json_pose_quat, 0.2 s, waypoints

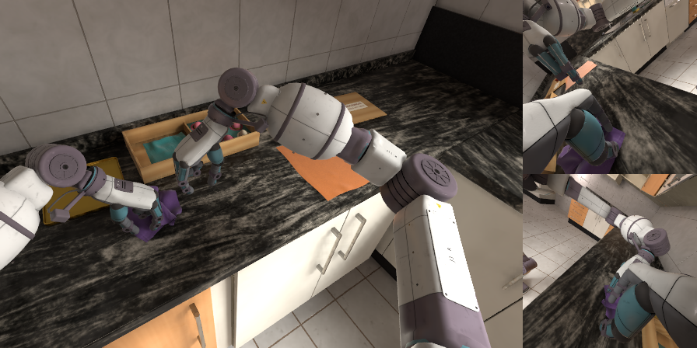R 724 -145 130, -1 1 -100, -7 100 1, 22, tips 21 29 153, 22 87 154, 9 54 93. L 734 8 29, 1 0 -100, 14 99 0, 11, tips 21 -36 153, 23 -80 155, 9 -55 93. Base. Camera 226 -8 662, 61 -38 -70, -47 -88 7
{"right": {"position": [0.724, -0.145, 0.130], "rotation": [0.003, 0.035, -0.999, -0.003], "gripper": 0.022, "thumb": [0.021, 0.029, 0.153], "index": [0.022, 0.087, 0.154], "middle": [0.009, 0.054, 0.093]}, "left": {"position": [0.734, 0.008, 0.029], "rotation": [0.004, 0.070, 0.998, 0.002], "gripper": 0.011, "thumb": [0.021, -0.036, 0.153], "index": [0.023, -0.080, 0.155], "middle": [0.009, -0.055, 0.093]}, "base": [0.000, 0.000, 0.000]}

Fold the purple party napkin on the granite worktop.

{"right": {"thumb": [0.021, 0.028, 0.153], "index": [0.022, 0.087, 0.155]}, "left": {"position": [0.736, 0.008, 0.019], "thumb": [0.021, -0.035, 0.153], "index": [0.023, -0.081, 0.155], "middle": [0.008, -0.055, 0.093]}}
